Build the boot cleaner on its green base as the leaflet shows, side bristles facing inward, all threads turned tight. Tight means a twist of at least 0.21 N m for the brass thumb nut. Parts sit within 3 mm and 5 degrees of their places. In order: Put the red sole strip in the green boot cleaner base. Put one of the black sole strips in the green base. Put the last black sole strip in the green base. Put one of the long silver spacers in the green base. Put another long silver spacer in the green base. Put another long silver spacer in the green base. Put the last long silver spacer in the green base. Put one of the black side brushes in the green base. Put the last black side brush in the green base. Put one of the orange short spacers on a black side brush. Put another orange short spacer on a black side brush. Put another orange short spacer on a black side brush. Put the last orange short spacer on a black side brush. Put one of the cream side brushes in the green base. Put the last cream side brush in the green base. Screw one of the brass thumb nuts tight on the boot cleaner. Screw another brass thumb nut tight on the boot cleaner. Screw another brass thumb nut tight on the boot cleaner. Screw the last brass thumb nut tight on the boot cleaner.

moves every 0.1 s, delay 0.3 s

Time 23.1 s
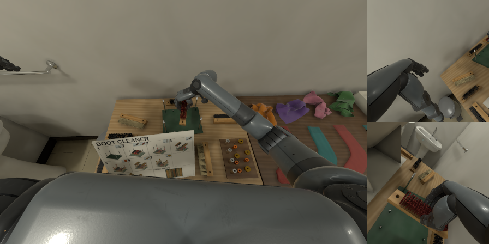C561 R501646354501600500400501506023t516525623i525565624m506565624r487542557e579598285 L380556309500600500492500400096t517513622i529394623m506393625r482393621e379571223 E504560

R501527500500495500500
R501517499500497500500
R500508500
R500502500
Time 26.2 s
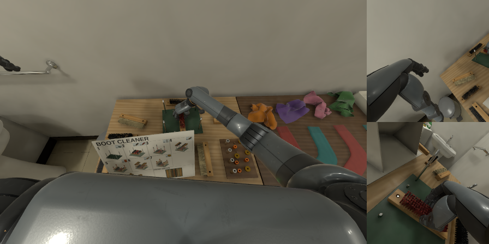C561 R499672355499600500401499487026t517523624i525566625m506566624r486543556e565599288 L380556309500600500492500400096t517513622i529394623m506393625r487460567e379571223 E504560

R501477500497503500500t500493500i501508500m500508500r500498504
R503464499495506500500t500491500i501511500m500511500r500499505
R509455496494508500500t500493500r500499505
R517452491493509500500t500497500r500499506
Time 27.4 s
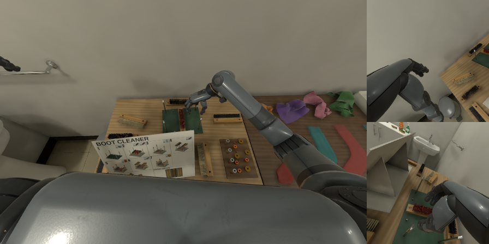C561 R521638342496598480401499515049t517514624i526579625m506579625r487540566e591598278 L380556309500600500492500400096t517513622i529394623m506393625r487460567e379571223 E504560

R549501473493508502500
R549505473492508502500
R547512474492509502500
R544521476492510503500
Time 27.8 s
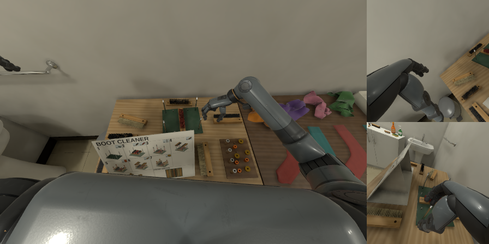C561 R541636330491595471404499527049t517514624i526579625m506579625r487540567e605598263 L380556309500600500492500400096t517513622i529394623m506393625r487460567e379571223 E504560

R538531479491511503500
R530541484491510503500
R520546490493509503500
R510545495495508503500
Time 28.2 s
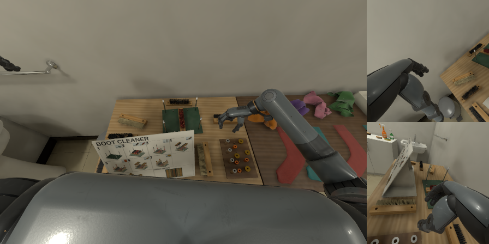C561 R560643319483591463409499540049t517514624i526579625m506579625r487540567e613595246 L380556309500600500492500400096t517513622i529394623m506393625r487460567e379571223 E504560

R503536498496506502500
R501525500498503501500
R500513501499502500500
R500505500
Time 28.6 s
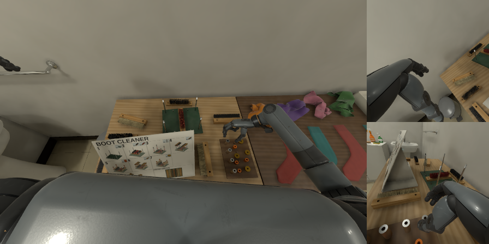C561 R567661315473586457415499552049t517514624i526579625m506579625r487540567e611599241 L380556309500600500492500400096t517513622i529394623m506393625r487460567e379571223 E504560

hold
hold
hold
L500501501500501501500
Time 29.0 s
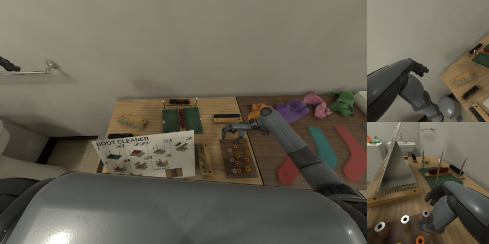C561 R568666315471585456416500554049t517514624i526579625m506579625r487540567e609601242 L380556309500600500492500400096t517513622i529394623m506393625r487460567e379571223 E504560

L500503502500502502500
L500505504500503502500
L499508505501504503500
L499510507501506505500
L500513508501508506500
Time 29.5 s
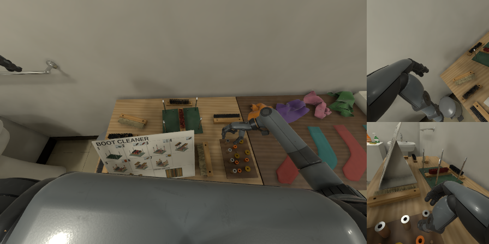C561 R568666315471585456416500554049t517514624i526579625m506579625r487540567e609601242 L380557310499600500490500400096t517513622i529394623m506393625r487460567e379571223 E504560

L500514510501509507500e502507503
L500517512501510508500e502508503
L501519513502512510500e502506502
L502521514502514511500e503508501
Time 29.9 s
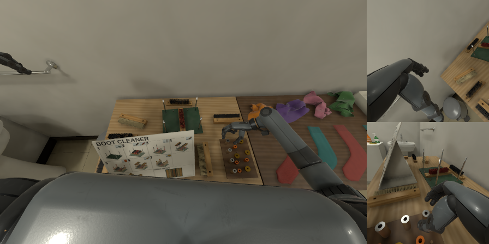C561 R568666315471585456416500554049t517514624i526579625m506579625r487540567e609601242 L380562313492600502481500402096t517513622i529394623m506393625r487460567e380572222 E504560

L503522515502515512500e503508502
L504524516502517513500e503509502
L506526517503518514500e504510502
R500500500 L508528519504520515500e505512502
